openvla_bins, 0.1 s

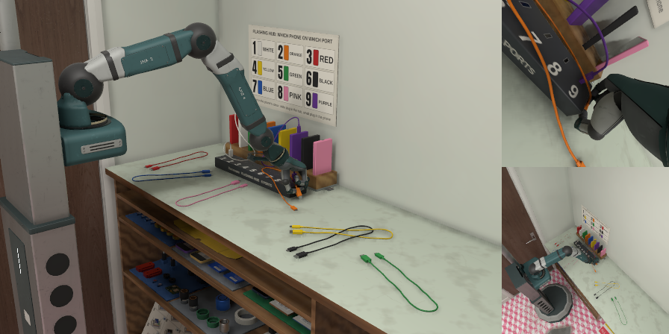R 154 85 1991, 20 97 16, 79 -25 56, 4, tips 18 33 106, 18 60 107, 6 44 64. Base. Camera 732, -1 -95 -32

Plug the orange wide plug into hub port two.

128 126 127 128 128 128 0 128 127 128 128 128 128 128 128 128 128 128 128
